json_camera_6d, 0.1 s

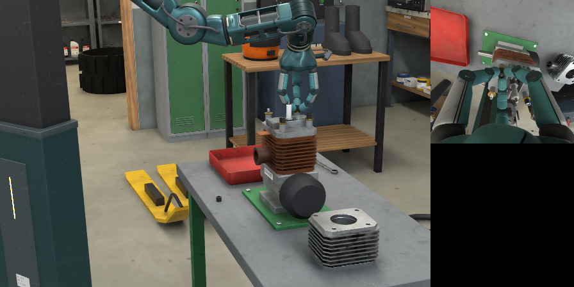R 210 -97 1657, 3 95 30, -3 30 -95, 10, tips 0 -14 151, 11 6 151, -12 7 151. Base. Camera 664, -3 -95 -30
{"arm": {"position": [0.210, -0.097, 1.657], "rotation": [0.999, -0.021, -0.035, -0.027, 0.297, -0.955], "gripper": 0.010, "thumb": [0.000, -0.014, 0.151], "index": [0.011, 0.006, 0.151], "middle": [-0.012, 0.007, 0.151]}, "base": [0.000, 0.000, 0.000]}

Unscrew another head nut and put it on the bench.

{"arm": {"position": [0.210, -0.098, 1.656], "rotation": [0.953, 0.063, -0.297, -0.302, 0.290, -0.908], "gripper": 0.012, "thumb": [0.000, -0.016, 0.151], "index": [0.012, 0.006, 0.151], "middle": [-0.013, 0.008, 0.151]}, "base": [0.000, 0.000, 0.000]}
